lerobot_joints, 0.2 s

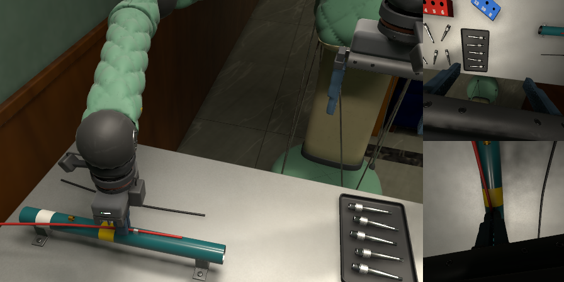R joints 88 33 -91 57 -93 87 -82, 1032 -338 931, 1 -3 -100, -96 -28 0, 4. L joints 100 22 -82 77 -84 103 -124, 893 24 1193, 0 0 -100, 0 -100 0, 110. Torso joints 649. Camera 1381 -28 1515, -70 -28 -65, -37 93 1
{"right_j1.pos": 87.7, "right_j2.pos": 32.6, "right_j3.pos": -90.9, "right_j4.pos": 56.9, "right_j5.pos": -92.6, "right_j6.pos": 86.5, "right_j7.pos": -82.1, "right_grip.pos": 3, "left_j1.pos": 99.7, "left_j2.pos": 21.8, "left_j3.pos": -81.7, "left_j4.pos": 76.9, "left_j5.pos": -84.3, "left_j6.pos": 103.3, "left_j7.pos": -123.6, "left_grip.pos": 100, "t1.pos": 648.6}

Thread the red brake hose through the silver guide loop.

{"right_j1.pos": 87.6, "right_j2.pos": 32.4, "right_j3.pos": -90.9, "right_j4.pos": 56.9, "right_j5.pos": -92.5, "right_j6.pos": 86.6, "right_j7.pos": -82.0, "right_grip.pos": 0, "left_j1.pos": 99.7, "left_j2.pos": 21.8, "left_j3.pos": -81.7, "left_j4.pos": 76.8, "left_j5.pos": -84.3, "left_j6.pos": 103.3, "left_j7.pos": -123.6, "left_grip.pos": 100, "t1.pos": 648.6}
